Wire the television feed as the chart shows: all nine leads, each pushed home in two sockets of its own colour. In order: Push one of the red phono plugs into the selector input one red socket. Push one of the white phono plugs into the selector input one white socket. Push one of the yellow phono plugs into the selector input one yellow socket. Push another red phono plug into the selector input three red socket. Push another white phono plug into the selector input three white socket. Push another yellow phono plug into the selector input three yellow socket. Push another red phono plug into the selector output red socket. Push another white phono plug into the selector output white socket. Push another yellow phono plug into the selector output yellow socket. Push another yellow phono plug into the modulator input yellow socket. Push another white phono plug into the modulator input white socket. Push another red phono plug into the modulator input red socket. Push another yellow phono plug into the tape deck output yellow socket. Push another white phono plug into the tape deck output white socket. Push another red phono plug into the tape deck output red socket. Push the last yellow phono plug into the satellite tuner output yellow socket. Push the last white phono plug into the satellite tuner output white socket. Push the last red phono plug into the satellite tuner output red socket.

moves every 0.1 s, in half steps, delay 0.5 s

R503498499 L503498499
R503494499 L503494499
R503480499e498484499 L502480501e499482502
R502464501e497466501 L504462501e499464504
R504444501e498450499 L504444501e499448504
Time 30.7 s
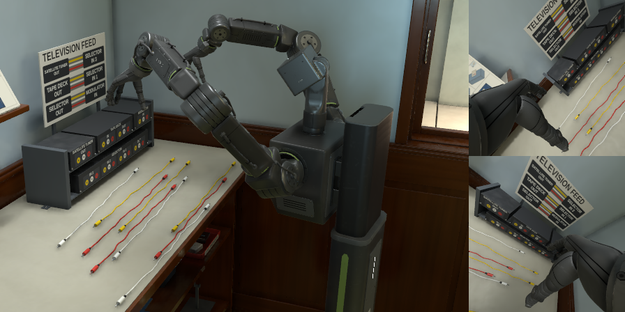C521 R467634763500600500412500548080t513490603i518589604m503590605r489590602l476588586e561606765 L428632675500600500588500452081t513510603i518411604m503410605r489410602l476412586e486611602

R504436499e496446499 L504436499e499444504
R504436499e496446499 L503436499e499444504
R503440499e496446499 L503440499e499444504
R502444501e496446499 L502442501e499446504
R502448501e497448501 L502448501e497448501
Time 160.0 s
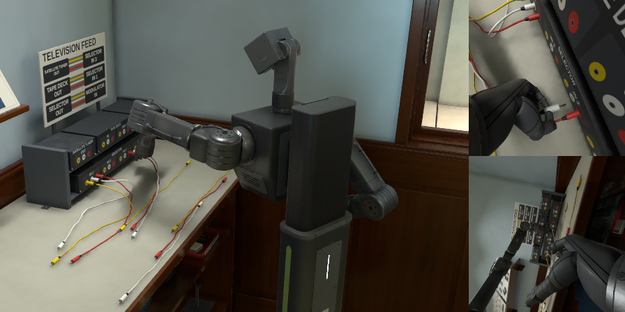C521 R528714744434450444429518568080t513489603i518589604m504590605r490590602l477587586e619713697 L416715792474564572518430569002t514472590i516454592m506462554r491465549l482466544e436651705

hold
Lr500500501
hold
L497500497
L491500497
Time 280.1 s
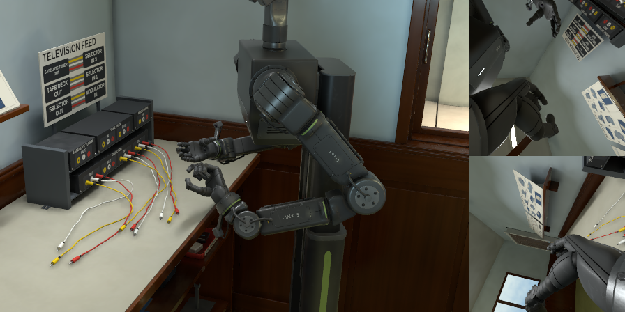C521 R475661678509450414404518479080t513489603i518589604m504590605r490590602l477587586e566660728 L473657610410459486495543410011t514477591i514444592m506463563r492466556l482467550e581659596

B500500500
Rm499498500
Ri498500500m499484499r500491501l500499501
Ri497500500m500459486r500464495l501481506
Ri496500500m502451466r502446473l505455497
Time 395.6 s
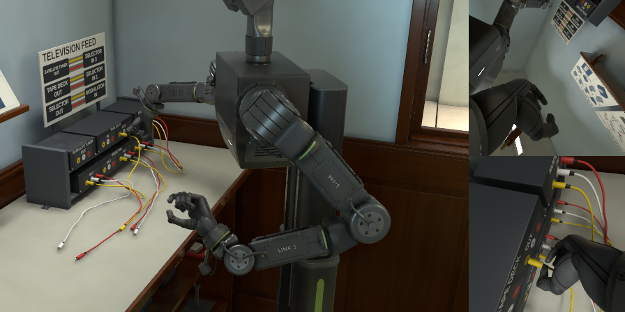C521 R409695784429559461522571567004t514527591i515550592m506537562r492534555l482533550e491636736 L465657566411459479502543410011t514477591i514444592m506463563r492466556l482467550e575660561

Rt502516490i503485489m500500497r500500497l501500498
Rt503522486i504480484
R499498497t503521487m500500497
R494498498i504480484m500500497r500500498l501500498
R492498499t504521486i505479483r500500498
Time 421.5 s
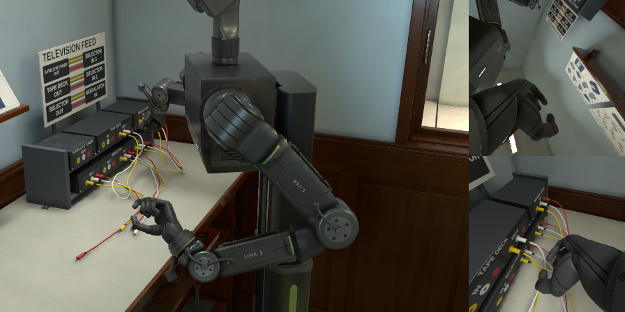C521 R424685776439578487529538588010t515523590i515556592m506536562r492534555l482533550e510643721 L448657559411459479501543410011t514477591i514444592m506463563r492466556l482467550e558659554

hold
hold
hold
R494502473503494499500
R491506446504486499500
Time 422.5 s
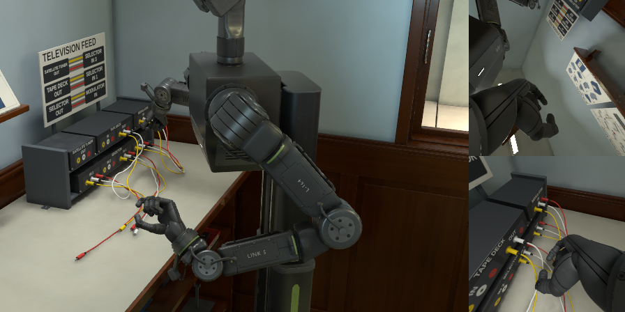C521 R425685775438578487529538588010t515523590i515556592m506536562r492534555l482533550e510643721 L449657559411459479501543410011t514477591i514444592m506463563r492466556l482467550e558660554

R478522360511456499500e520520471
R478524358510456501500e519514475
R478524358510456501500e513514479
R478524358509456503500e508514482
R478524360509456503500e501516484
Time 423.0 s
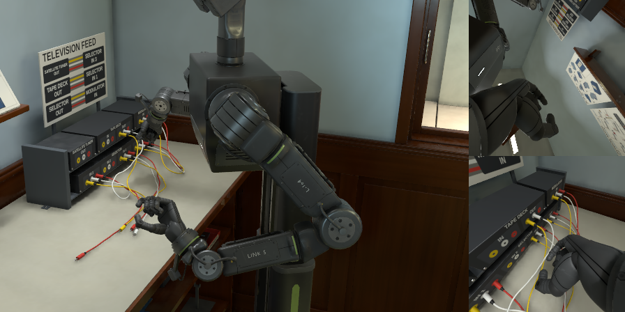C521 R421689754443580479510532594010t515523590i515556592m506536562r492534555l482533550e515648715 L449657559411459479501543410011t514477591i514444592m506463563r492466556l482467550e558660554

R478526360509456503500e497520484
R478526358509456505500e491522484
R478526360509456505500
R478526360509456505500
R478528360509456505500
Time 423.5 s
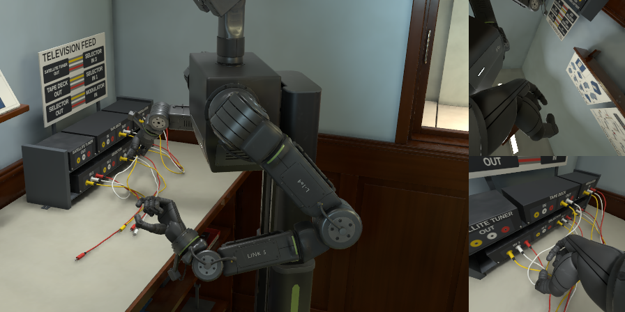C521 R417694725451582470481524595010t515523590i515556592m506536562r492534555l482533550e518652709 L449657559411459479501543410011t514477591i514444592m506463563r492466556l482467550e558660554

R480530360508456507500
R480532360508456507500e465534478
R480534360508454509500e461534478
R479536362508454509500e455536476
R478538364506456508500e453538469
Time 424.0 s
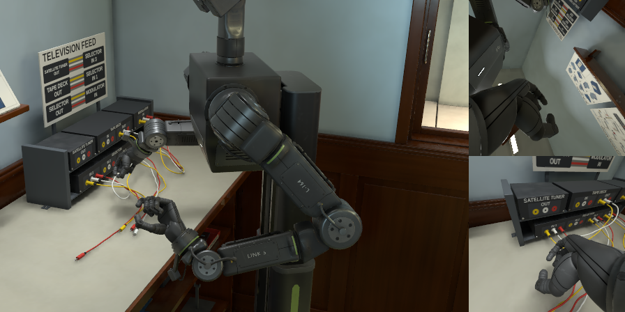C521 R412699697459583462452516586010t515523590i515556592m506536562r492534555l482533550e516657705 L449657559411459479501543410011t514477591i514444592m506463563r492466556l482467550e558660554

R480540371506458508500e454536468
R482542378506462508500e454534468
R485542396504466508500e460530469
R487542413503472505500e465524471
R491540438501480503500e475518475
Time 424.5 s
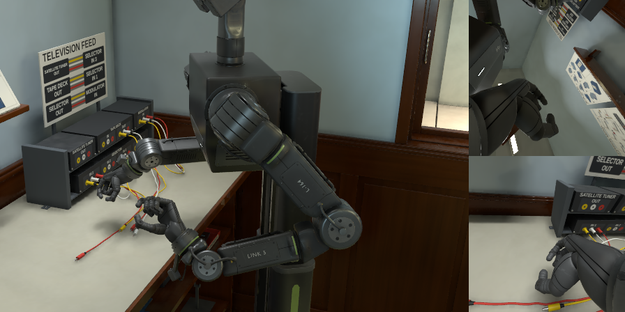C521 R408706668467584456428508569010t515523590i515556592m506536562r492534555l482533550e509665700 L449657559411459479501543410011t514477591i514444592m506463563r492466556l482467550e558660554

R494536460e484514478
R497526478e492508487
R499514491499498502500
hold
hold
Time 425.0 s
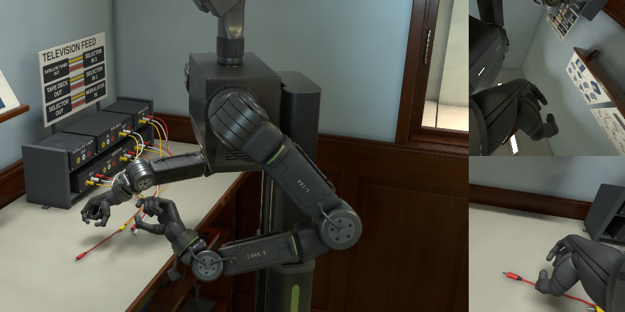C521 R404714644475584452412501548010t515523590i515556592m506536562r492534555l482533550e500672693 L449657559411459479501543410011t514477591i514444592m506463563r492466556l482467550e558660554

hold
hold
hold
hold
R499502502
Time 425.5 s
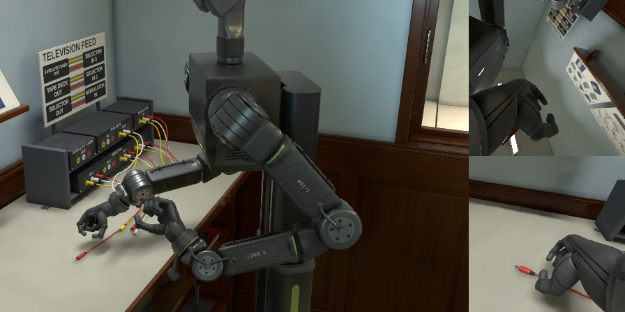C521 R403719639476584451410500544010t515523590i515556592m506536562r492534555l482533550e498674690 L449657559411459479501543410011t514477591i514444592m506463563r492466556l482467550e558659554

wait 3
R493508483
R486516468
R481528456501500498500
R480534453
R484540465
R492540478
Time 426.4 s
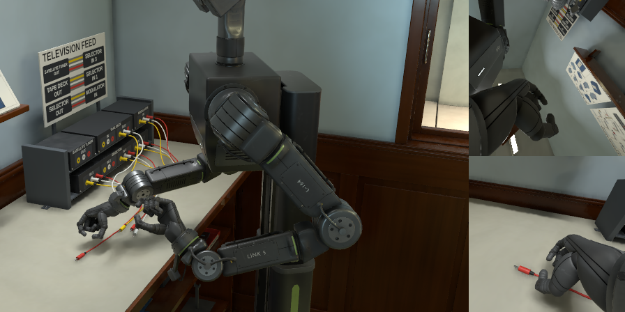C521 R403720639476584451410500544010t515523590i515556592m506536562r492534555l482533550e498674690 L449657559411459479501543410011t514477591i514444592m506463563r492466556l482467550e558659554

R497536491
R499528496
R501518498
hold
hold
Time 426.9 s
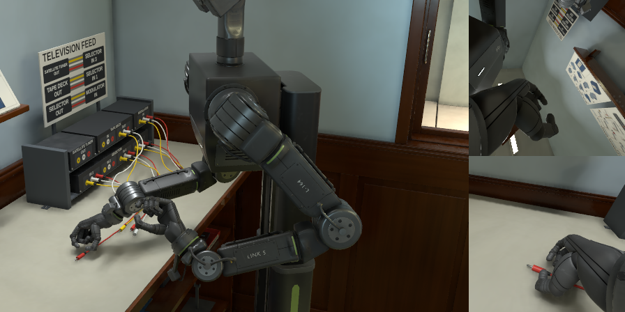C521 R399726631477584451410500544010t515523590i515556592m506536562r492534555l482533550e495677682 L448657559411459479501543410011t514477591i514444592m506463563r492466556l482467550e558659554

R500502500
Rt499504500i500495500
Rt500504500
hold
Rt500503500i501495500
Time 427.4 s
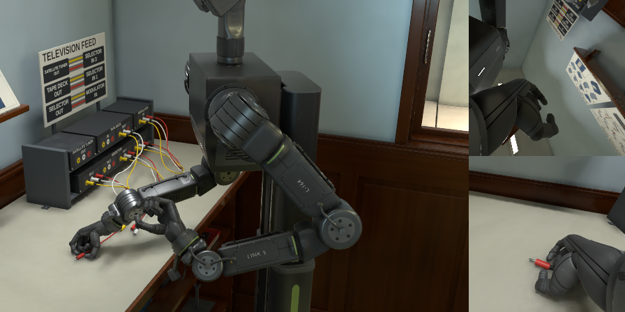C521 R399730631477584451410500544010t515523590i515556591m506536562r492534555l482533550e494678679 L449657559411459479501543410011t514477591i514444592m506463563r492466556l482467550e558659554

hold
Ri500496500
Rt500498500i499500500
Rt499501499i500497499m500500499
Rt500503498i501496498m500500497r500500497l500500498
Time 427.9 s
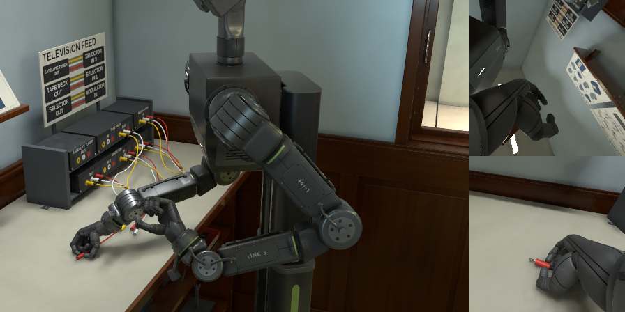C521 R399730631477584451410500544004t515526590i515551591m506536562r492534555l482533550e494678679 L449657559411459479501543410011t514477591i514444592m506463563r492466556l482467550e558659554

Rl501500498
Rt500504499i501496499m500500497
Rt500502500i500498500m500500497r500500498l501500498
Rr500500498
Ri500498499
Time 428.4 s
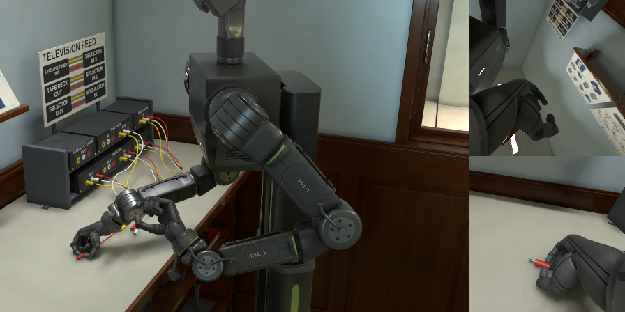C521 R399730631477584451410500544002t515527590i515548591m506536562r492534555l482533550e494678679 L449657559411459479501543410011t514477591i514444592m506463563r492466556l482467550e558659554

Rt500503499i500497499r499501499l500501499
hold
R500500500t500504499i501496499m500501499r500501499l500501499
R500494500i501496498r500501499l500500499
R500486500t500505498m500501498r500501498l500500498
R500478500t500504498
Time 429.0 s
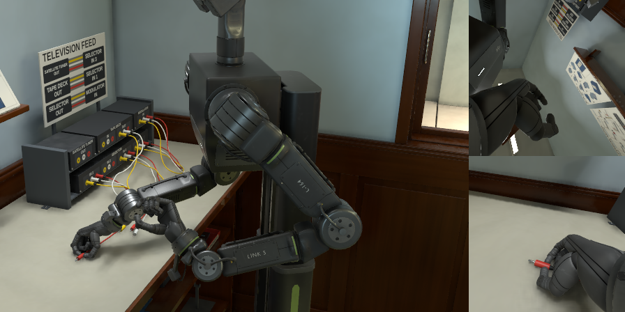C521 R399730631477584451410500544001t515527590i516547591m506536557r492534551l483533546e494678679 L449657559411459479501543410011t514477591i514444592m506463563r492466556l482467550e558659554

R500474500t500503499i500497499l500500499
R501462504500502500500m500499501r500499501l500500501
R502448511500504500500e504494520
R507432530501510498500m500500502r500499502
R510422552499516496500
R514420578497522495500
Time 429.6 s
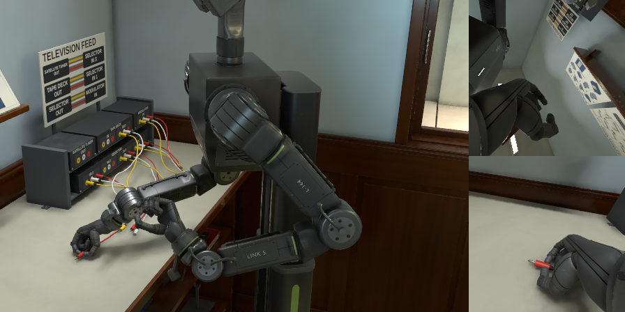C521 R399729631477584451410501544002t515528590i516547592m506538555r492536549l482534544e494678680 L449657559411459479501543410011t514477591i514444592m506463563r492466556l482467550e558659554

R517422599498528493500t501503499
R521430613496532492500t501504499i501496498e536470550
R524440622496532492500t501505498i501495497m500500499r500501499
R524448628496534492500l500500499
R524454630497534491500m500500498r500501498
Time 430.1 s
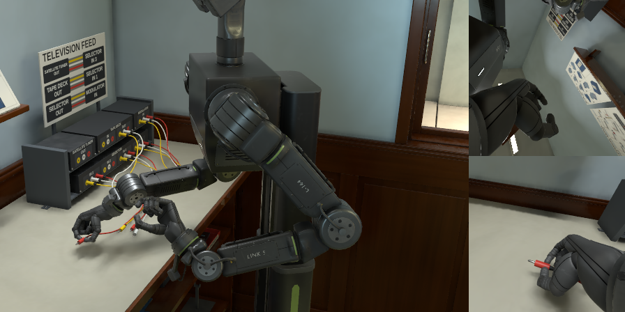C521 R400718635475584452412501548002t514528590i515547592m506537556r492535550l482534545e496677684 L448657559411459479501543410011t514477591i514444592m506463563r492466556l482467550e558660554

R525460633497534491500e537458546
R525464633496534492500e538456544
R524468635496534492500e537456542
R524470635496534492500e535458535
R525474637496534492500e532460530
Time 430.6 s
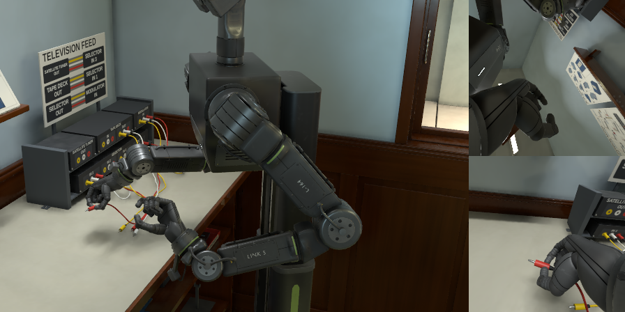C521 R404704657470584456424507565001t515528590i516547592m506537556r492535550l482534545e504670694 L449657559411459479501543410011t514477591i514444592m506463563r492466556l482467550e558660554

R525476637496534494500e531460527
R525478637496534494500
R525478637496534494500
R525480637494534494500
R525480639493536496500e510474520
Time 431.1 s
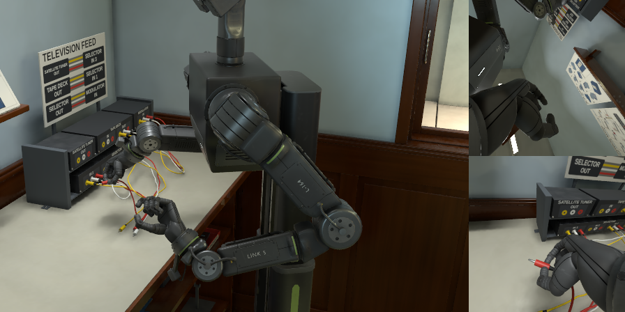C521 R410696685465585460442514580001t515528590i516547592m506537555r492536549l482534544e512662703 L449657559411459479501543410011t514477591i514444592m506463563r492466556l482467550e558660554

R523480639493536496500e503476522
R523480639495536496500e497478522
R523482637493534496500e490480522
R523482637493534496500e485482525
R523482637493534496500e480482527
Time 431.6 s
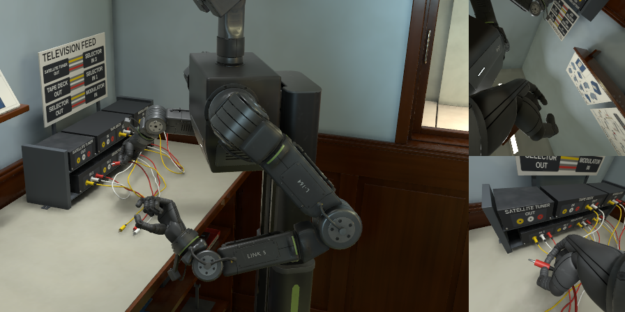C521 R415692713460585465463520591001t515528590i516547592m506537555r492536549l482534544e517654708 L449657559411459479501543410011t514477591i514444592m506463563r492466556l482467550e558660554

R521482638493534496500e473484529
R521482638494534498500e466482531
R519484637494534498500e459480535
R517486637492536497500e452478536
R515486636492536497500e442476540
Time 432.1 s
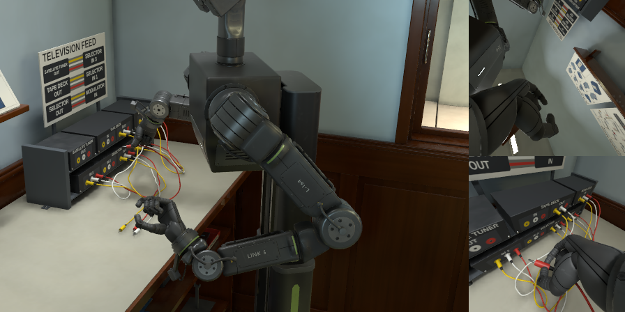C521 R420688741455584470486526595001t515528590i516547592m506537555r492536549l482534544e517649712 L449657559411459479501543410011t514477591i514444592m506463563r492466556l482467550e558659554

R511490637494536498500e433474541
R500494631494534500500e421470541
R480510609494530500500
R460526580496526501500
R452540549498520499500
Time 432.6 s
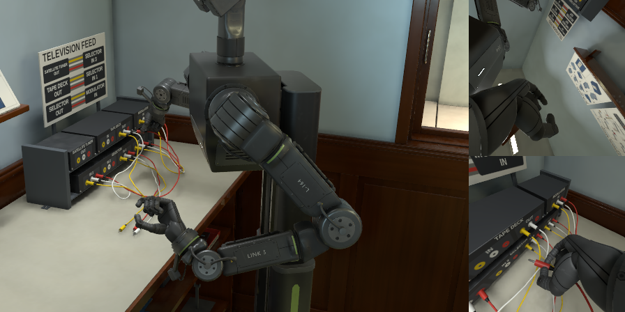C521 R425685770450583476509532594001t515528590i516547592m506537555r492536549l482534544e510645719 L449657560411459479501543410011t514477591i514444592m506463563r492466556l482467550e558659554

R457546528501514498500
R470542515
R480534508
R491522503
hold
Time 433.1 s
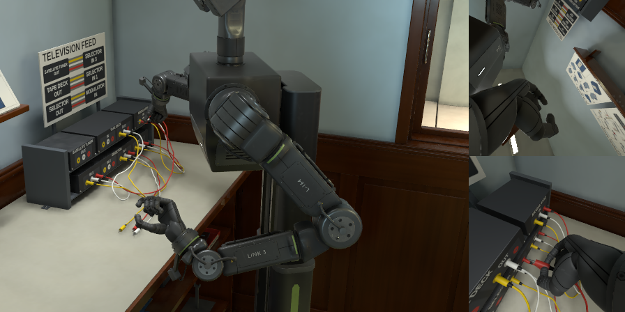C521 R423686795446582482529539588001t515528590i516547592m506537555r492536549l482534544e493640727 L449657560411459479501543410011t514477591i514444592m506463563r492466556l482467550e558659554

Rt500503499i500496499
Rm500500501r500500501l501500501
Rr500499501
Ri501496498m500500502r500499502
Rl500500501
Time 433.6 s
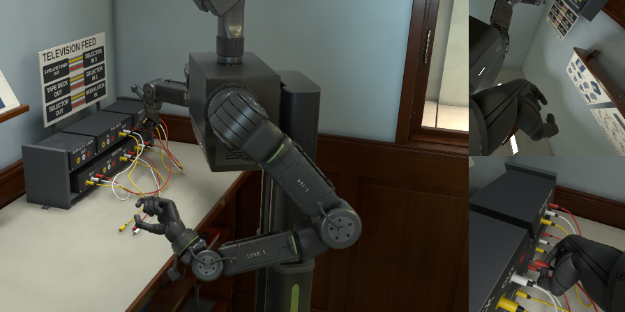C521 R417694799446582485534539586001t515528590i516547592m506537555r492536549l482534544e482640728 L449657559411459479501543410011t514477591i514444592m506463563r492466556l482467550e558659554

hold
R501498496
hold
hold
hold
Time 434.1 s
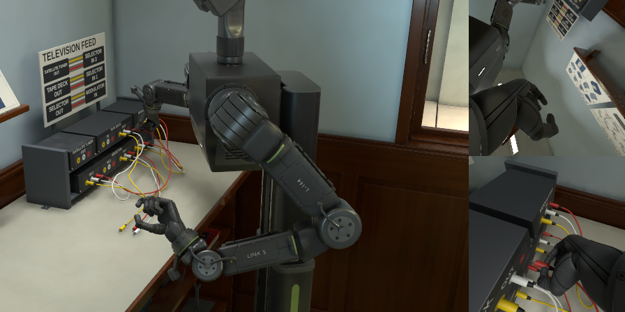C521 R417695799446583485534538586001t515528590i515547593m506537556r492535550l482534545e482640728 L449657559411459479501543410011t514477591i514444592m506463563r492466556l482467550e558659554

R494498498
R490498499
R487498500
R489498501
R491498501500502500500
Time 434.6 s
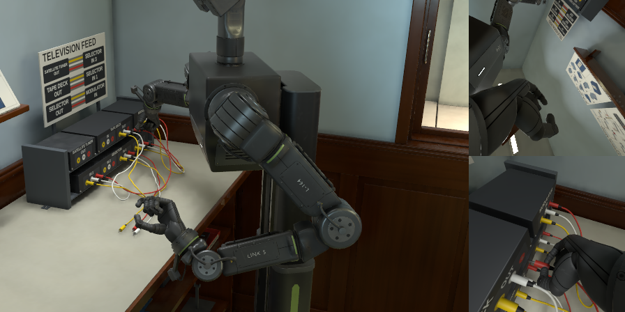C521 R417695799446583485534538586001t515528590i516547593m506537557r492535551l482534546e482640728 L449657559411459479501543410011t514477591i514444592m506463563r492466556l482467550e558659554

R491498501
R493498502
R494498500
hold
hold
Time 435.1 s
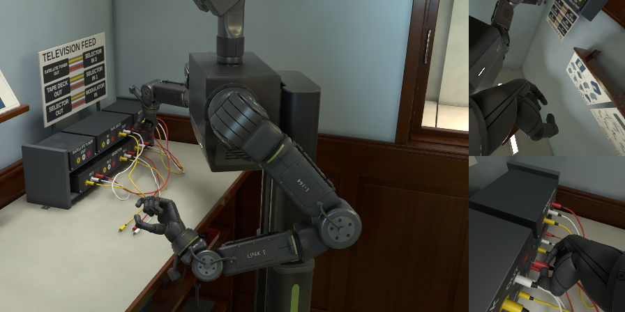C521 R415695799446583485534538586001t515528590i516547593m506537557r492535551l482534546e480640728 L449657559411459479501543410011t514477591i514444592m506463563r492466556l482467550e558659554

hold
R499498497500504500500t501504499i501495497
R497498497499508502500t501507498i501493495m500500499r500500499
R494498498t501508497i501492494m500500498r500501498l500500498
R494498498
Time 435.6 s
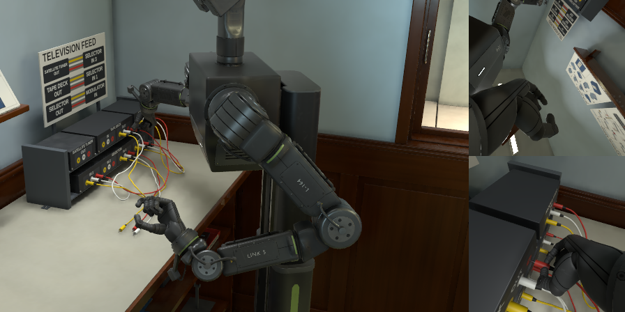C521 R413695800445582485535538585001t515528590i516547593m506537557r492535551l482534546e478639728 L449657559411459479501543410011t514477591i514444592m506463563r492466556l482467550e558659554

R492498499m500500498r500501498
R491498501t502510496i502491495m500500498r500501498l500501499
R489498501t502511495i502489494l500501499
Rt503513494i503488493
R492500499t503514493i503486491
Rt503515492i503485490
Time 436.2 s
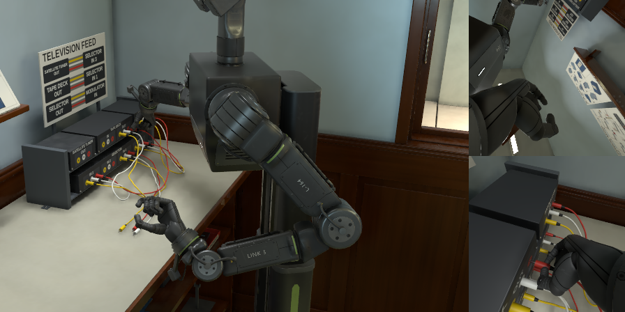C521 R413695800444582487538539584001t514528591i516546591m506537555r492535549l482534544e478639728 L449657559411459479501543410011t514477591i514444592m506463563r492466556l482467550e558659554

Rt504516491i504485489
R496498499
hold
hold
Rt504520488i504481486
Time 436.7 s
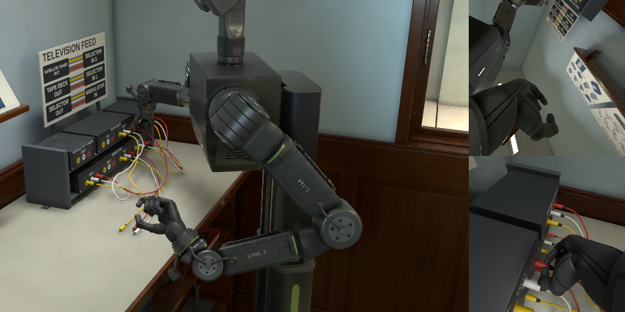C521 R412695800444582487538539584001t514529590i516546592m506537553r492536547l481535543e476639728 L449657559411459479501543410011t514477591i514444592m506463563r492466556l482467550e558659554

R499498497t503516491i503485489
Rt501506498i501494497
Rt500499500i500501500
Rt500498500
Rt500498500i500502500
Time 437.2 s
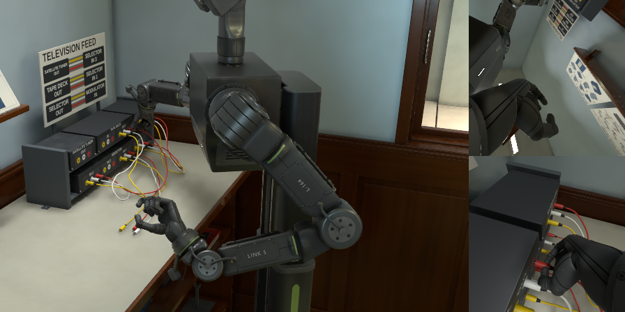C521 R412695800444582487538539584000t514529590i516546592m506537553r492536547l481535543e476639728 L449657559411459479501543410011t514477591i514444592m506463563r492466556l482467550e558659554

Rt501497500i500502500
Rt500494501i499507500m500500501r500499501l500500501
Rt500495500i499507499m500499505r500500503l500500502
Rt500499500m500500505r500498505l501498504
Rm499500505r500499503l501497504
